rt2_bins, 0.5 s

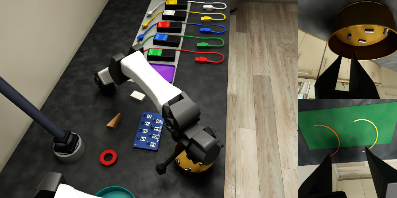R 395 -297 119, 0 1 -100, -6 100 1, 75. L 458 -6 65, 48 26 -84, -45 89 2, 21. Camera 422 -390 788, -17 63 -75, 98 16 -9

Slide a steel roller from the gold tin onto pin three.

0 128 128 128 128 128 128 0 129 133 89 129 124 134 184
